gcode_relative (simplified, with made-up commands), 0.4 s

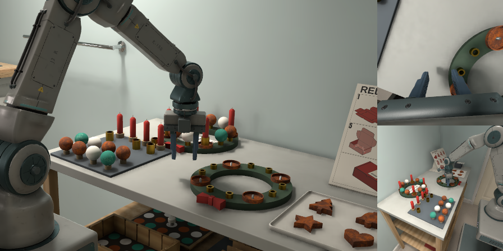R 504 -117 68, 1 -1 -100, 54 -84 1, 46. Base. Camera -449 -787 491, 79 55 -28, 58 -82 3

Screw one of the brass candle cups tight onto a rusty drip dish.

G91 G1 X38.1 Y90.4 Z1.7 A0.5 B-0.2 C-11.8 S36.2
